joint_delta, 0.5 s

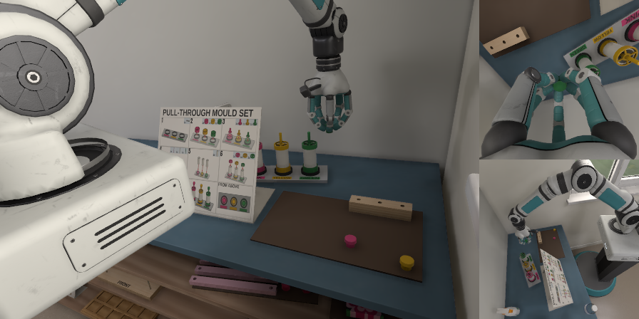R joints -2 51 76 0 53 -30, 708 21 195, 0 0 -100, 85 53 0, 19, tips 0 -15 145, 15 -6 145, 12 14 146, -12 14 146, -15 -5 145. Torso joints 684. Base. Camera -2 -375 495, 61 67 -42, 68 -72 -13

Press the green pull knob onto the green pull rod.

R432557377504570561485t500508496i485506491m489487490r512487490l512505493
